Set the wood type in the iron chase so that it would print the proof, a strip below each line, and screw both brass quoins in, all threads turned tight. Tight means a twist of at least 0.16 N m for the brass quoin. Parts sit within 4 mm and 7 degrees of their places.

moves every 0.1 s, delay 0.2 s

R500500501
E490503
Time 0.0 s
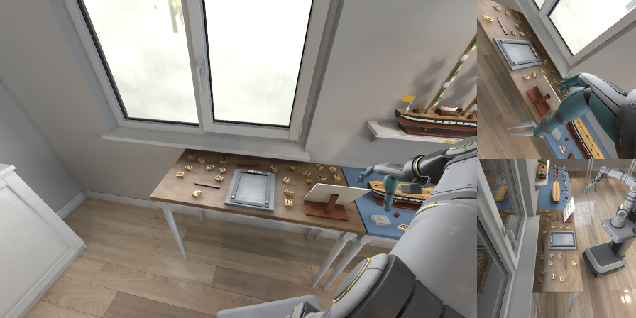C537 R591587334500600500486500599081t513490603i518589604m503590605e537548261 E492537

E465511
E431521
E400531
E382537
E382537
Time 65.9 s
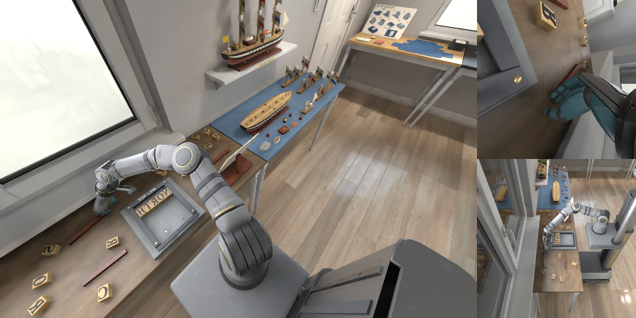C549 R373668334477591534448518416021t513523604i517556605m503557606e469596335 E452550

R507478491m500497499
R505483493500501500500t500497500i500502500m500500499
R501490494498506500500
R496494494496513501500t500498500
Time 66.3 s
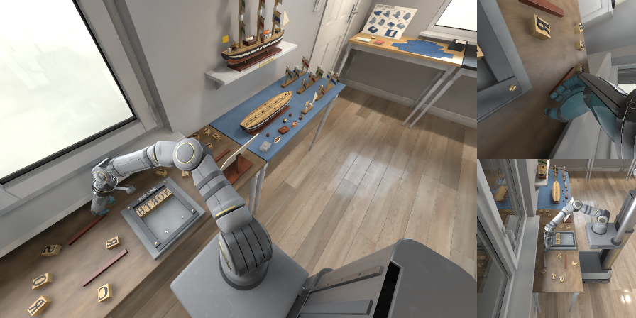C549 R375663332477591534448518416021t513523604i517556605m504558606e472591335 E452550

R490497490492525502500
R486497487489536502500
R483498485487544503500
R482498484487547503500
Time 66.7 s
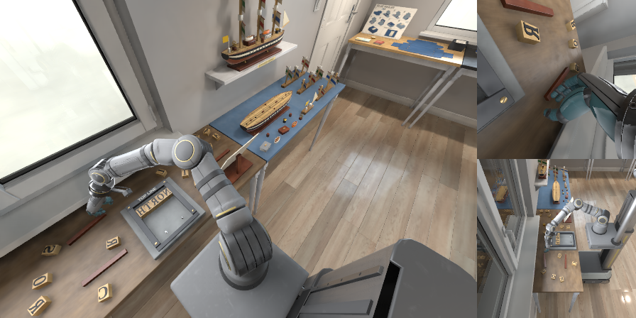C549 R374660329480592533438514423025t513521604i517558605m503558605e472587334 E452550

R482498484487548503500
R482497484486548504500
R482496485486548504500e473481441
R482495485486548504500e475489441
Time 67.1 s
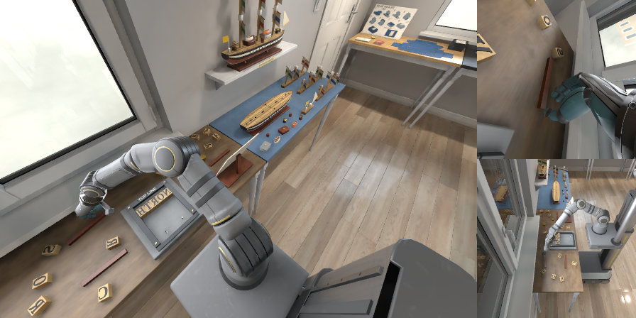C549 R369661324494596526408504462025t513521604i517558605m503559605e465577322 E452550

R482495486486548504500
R483495486487547504500
R486496488490539503500
R490497491492529502500
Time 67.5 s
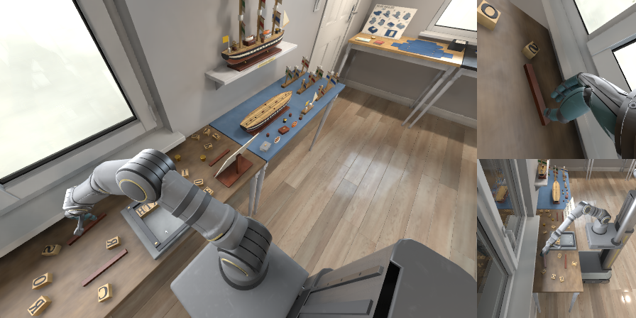C549 R363660318501599512401499515025t513521604i517558605m503559605e456573303 E452550

R494499495496517501500
R498500498498509501500
hold
hold
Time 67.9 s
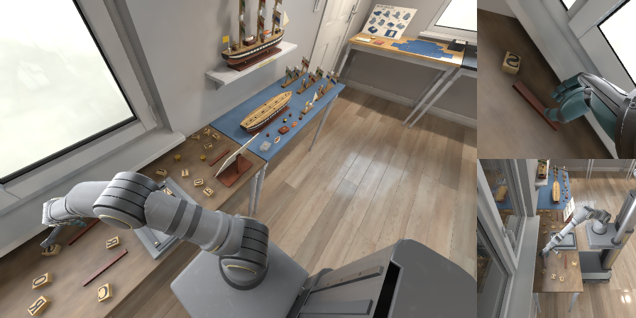C549 R359659314500600501414500551025t513521604i517558605m503559605e452575292 E452550

hold
hold
hold
R499514500499501500500
R498527500499502500500
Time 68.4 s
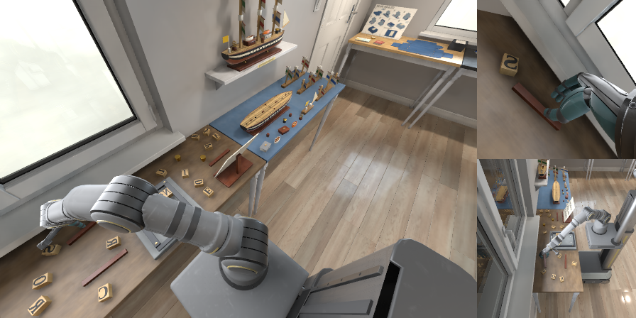C549 R359659314500600501415499553025t513521604i517558605m503559605e451575291 E452550

R498533500
R499528500500502500500
R501517500500501500500
Rt500503500i500497500m500497500
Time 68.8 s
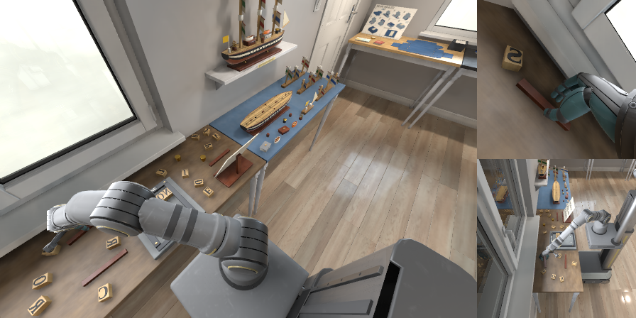C549 R358667314500600500416500555025t513521604i517558605m503559605e449579290 E452550

R501502501t500505500i500495500m500495500
Rm500495500
Rt500504500i500495500m500495500
Rt500504500i500495500m500496500
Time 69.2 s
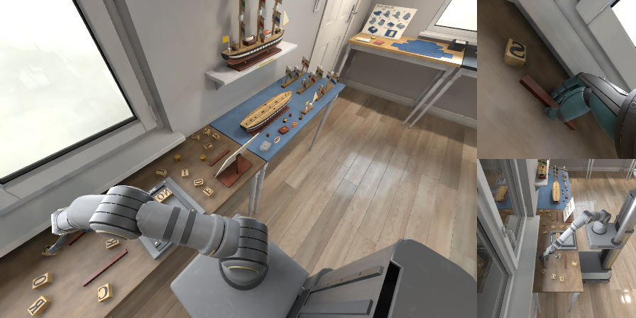C549 R358670314500600500417500555019t513524604i517555605m504555605e447581290 E452550

Rt500505499i500496499m500498499
Rt501516495i500489496m500495498
Rt503525489i499483493m500492496
Rt503522490i499486494
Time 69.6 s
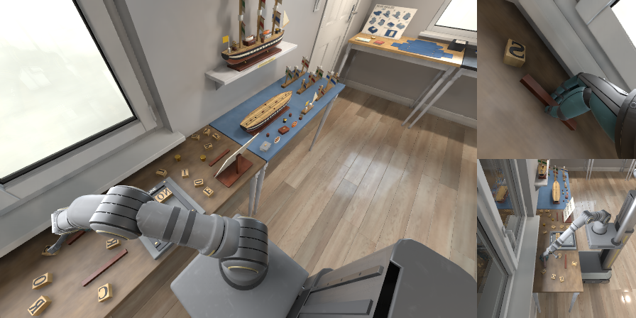C549 R358670314500600500417500555013t513526604i518552605m503552605e447581290 E452550

Rt503521492i499486495m500492497
Rt502520492
hold
R501499501t502518493i500488495m501494497
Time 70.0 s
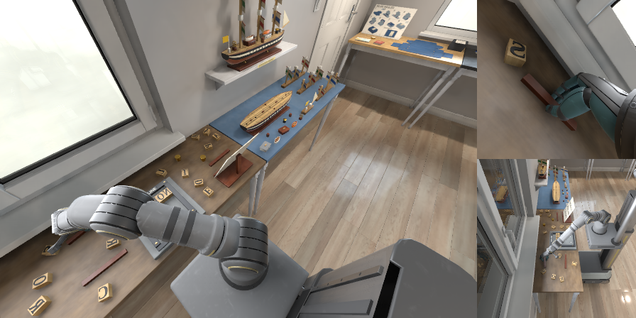C549 R358670314500600500417500555010t513528604i517551605m503551605e447581290 E452550

R501494501t501516494i500489496m501494498
R500486501t501515495i500490497m501495498
R500477501t501514495i500491497
R501470501500499500500t501513496i500491497m500495498
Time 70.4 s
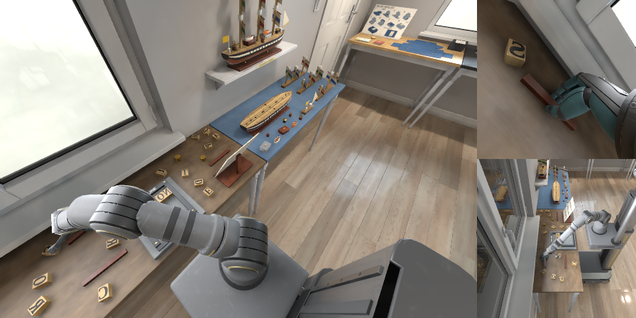C549 R359669314500600500417500555011t513528604i517551605m503551605e448581290 E452550

R505466502500495500500t501512496i500492497
R511467503500488500500
R521477505499475499500m500496498
R531489507499463499500t501513496m500495498
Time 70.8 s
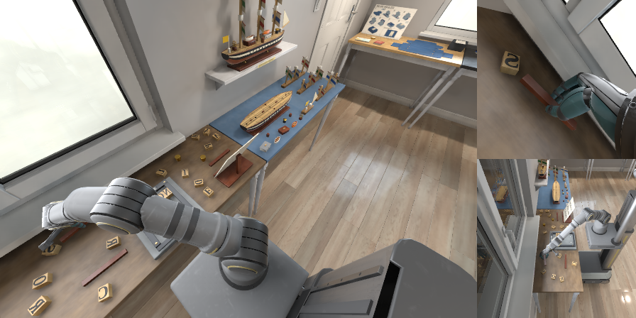C549 R359660314500600500415500553011t513527604i518551605m503551605e450576291 E452550

R539497509499453499500t501514495i499491497
R543499509499447500500t501515495
R546497510499442501500e556526594
R549495511499438502500e557543588
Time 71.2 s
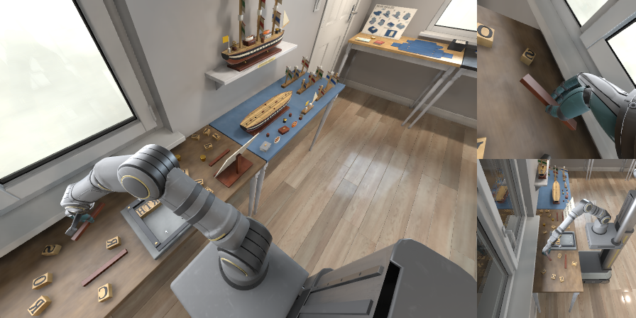C549 R369657316502600500401502515011t513527604i518551605m503551605e460569305 E452550

R551492513498435503500
R552493514498434502500
R553495514498433501500
R553498513498433500500
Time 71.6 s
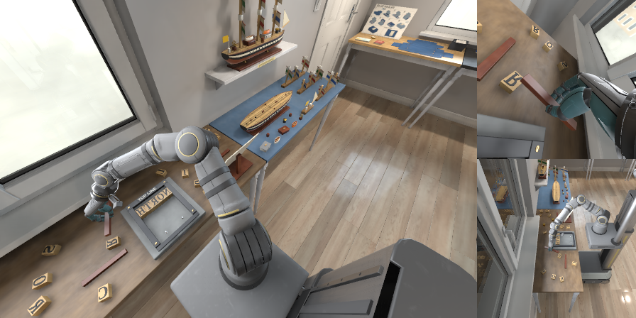C549 R385656319502600501415502448011t513528604i517551605m503551605e477579332 E452550

R554499512498433500500
R554500512498434499500
R554500512499434499500e494516502
R554500511499434499500e494508500
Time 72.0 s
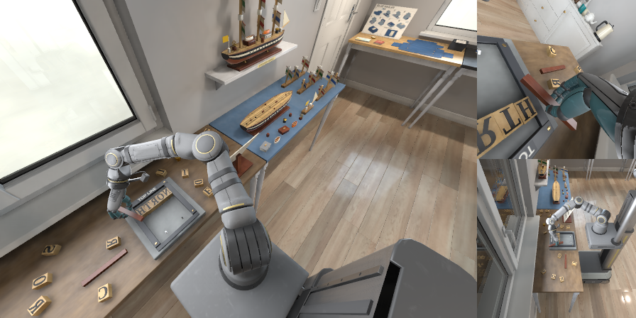C549 R402655323500600501473501404011t513528604i517551605m503551605e483592341 E452550

R551500511499437499500e498504500
R547500510499443498500
R537500508500454498500
R527500506500467498500
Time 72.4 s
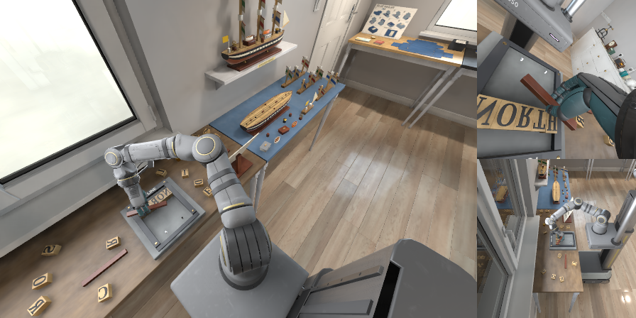C549 R419655326499600500544501410011t513528604i517551605m503551605e482595342 E452550

R516501504500480499500
R508500502
hold
hold
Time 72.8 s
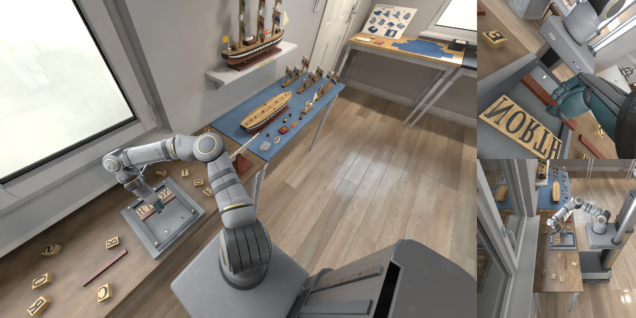C549 R428655328500600500574500433011t513528604i517551605m503551605e483594342 E452550

hold
R500500500
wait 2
R500507499497499503500
R499514497494498506500
R500518497
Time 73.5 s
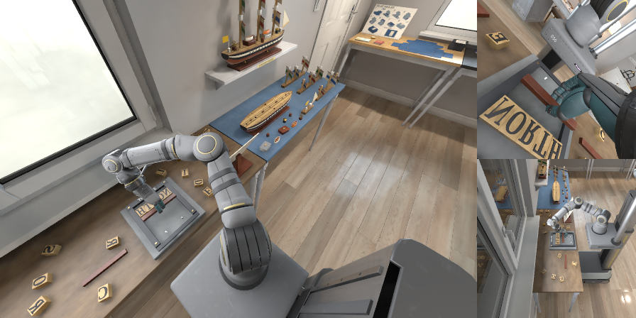C549 R428655328500600500575500434011t513528604i517551605m503551605e483593342 E452550

R500517499
R502512502
R503508504
R503506503501500499500
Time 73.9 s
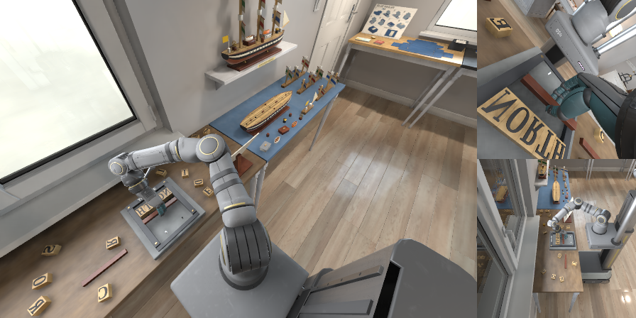C549 R428661327495600495576500435011t513528604i517551605m503551605e484596343 E452550

R501506501503500498500
R500507500504500496500
R499506499505500496500t501511497i500493498m501495498
Rt500504499i500498499m500498499
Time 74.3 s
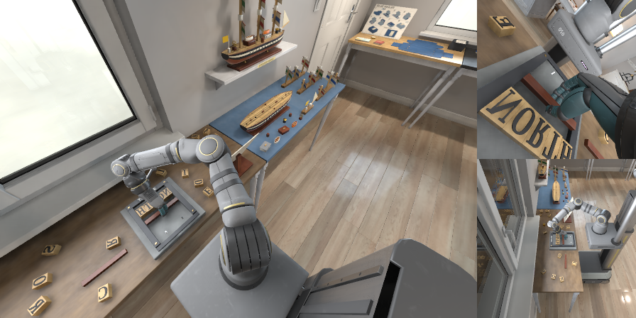C549 R428663328496600496576500435011t512528604i517551605m503551605e484597343 E452550

R500502500t500499500i500501500m500501500
Rt500499500
Rt500498500i500502500m500502500
Rt500498500i500503500m500503500
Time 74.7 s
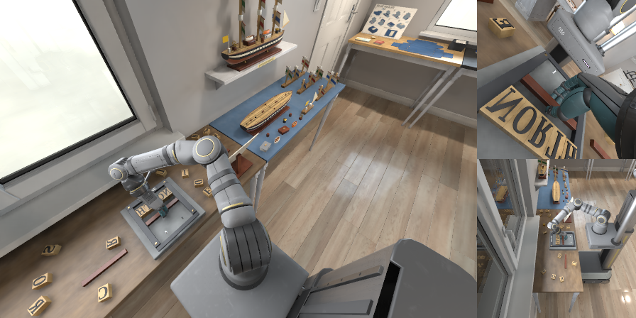C549 R428664328499600500576500435014t512526604i518552605m503552605e482597342 E452550

hold
hold
hold
hold
R500493500500501499500
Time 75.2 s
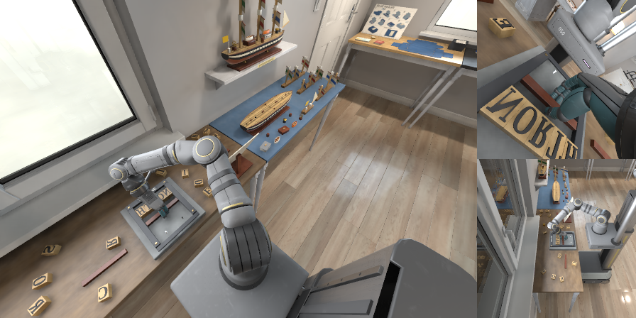C549 R428664328499600500576500435019t512524604i518555605m503555605e482597342 E452550

R501488499500502499500
R504484495
R509486490
R515492484t501499500e515494504
R520499481
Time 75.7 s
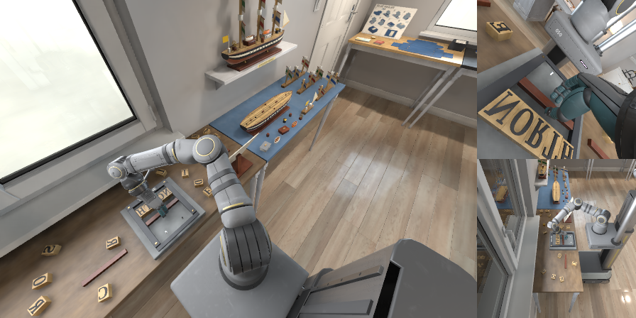C549 R429662328500600500575500434019t512524604i518555605m503555605e482596342 E452550

R516506486
R508509493
R496509503
R489507510
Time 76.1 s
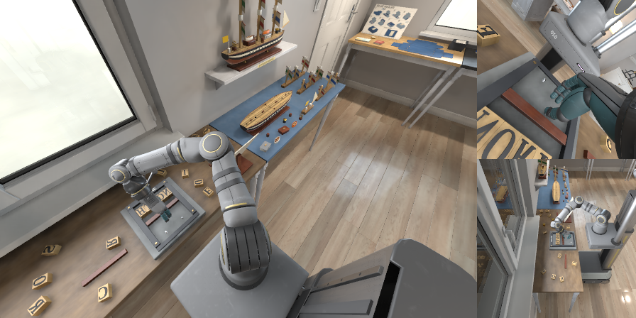C549 R434660322500600500575500434020t513523604i518555605m503556605e487594343 E452550

R485504514
R483501516
R483500516
R484499515
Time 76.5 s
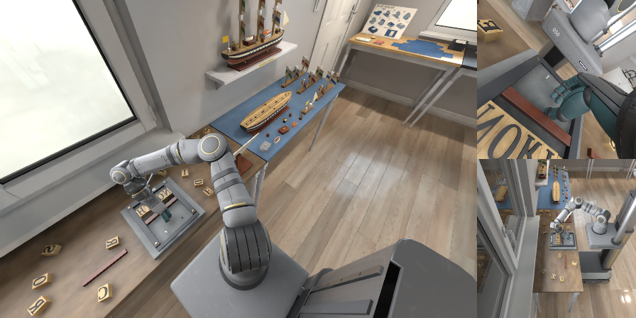C549 R432663324500600500575500434020t513523604i518555605m503556605e485596343 E452550

R488500511
R492500507
hold
hold
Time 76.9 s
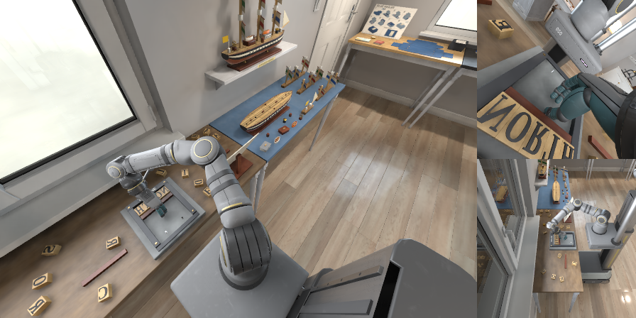C549 R426663329500600500575499434020t513523604i518555605m503556605e480597341 E452550

hold
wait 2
R502490499
R505481498500501500500t500497500i500503500m500503500
R506475500500506501500t500491500i500509500m500509500
